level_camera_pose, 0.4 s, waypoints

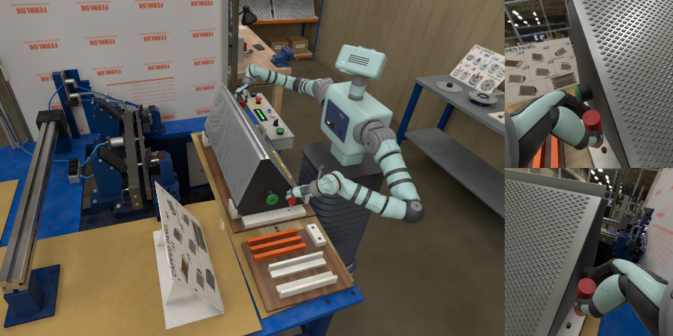R -11 898 1707, 18 84 -51, -94 0 -33, 22, tips 13 22 104, 18 56 105, 4 57 104. L 218 944 1024, -17 82 55, 95 -1 32, 23, tips 13 -22 104, 17 -57 105, 3 -58 105. Base. Camera 1984, 3 62 78, 100 -5 0
R497724677518584449406500467022t500500500i500500500m500500500 L555736506483582555595499532023t500500500i500500500m500500500 B500500500

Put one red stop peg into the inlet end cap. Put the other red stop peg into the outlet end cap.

R498740673518584449405500467007t501508498i500495499m500496499 L554741509482582555595499532008t501491498i500505499m500503499
